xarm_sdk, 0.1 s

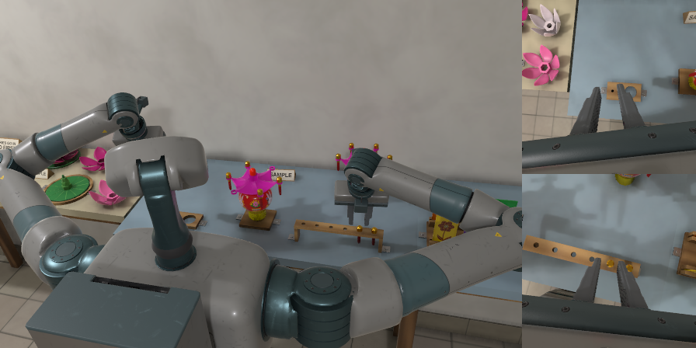R 552 -267 108, 39 4 -92, 9 -100 -1, 30. L 567 329 221, 41 7 -91, 18 -98 0, 30. Base. Camera -435 -322 928, 79 26 -56, 26 -96 -8
right.set_servo_cartesian([551.6, -267.3, 107.5, -179.7, -23.2, 5.0])
right.set_gripper_position(200)
left.set_servo_cartesian([567.0, 329.0, 220.8, 179.8, -24.9, 10.5])
left.set_gripper_position(198)
base.move(0.0, 0.0, 0.0)

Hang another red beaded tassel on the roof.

right.set_servo_cartesian([562.0, -271.3, 78.5, -179.9, -23.3, 4.3])
left.set_servo_cartesian([567.2, 329.1, 220.6, 179.8, -24.9, 10.5])
